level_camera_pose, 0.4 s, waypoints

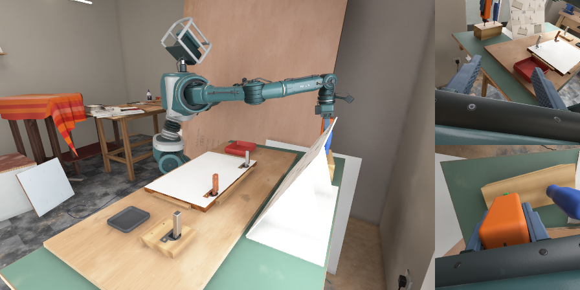R 468 262 955, 11 99 -5, -38 -1 -92, 42. L 190 182 1461, 26 21 -94, -96 0 -27, 74. Base. Camera 430, 0 32 95, 100 1 0
R617566489511599495462499408042 L548545615526521406404500473074 B500500500

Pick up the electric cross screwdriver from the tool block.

R617563489511599495462499408032
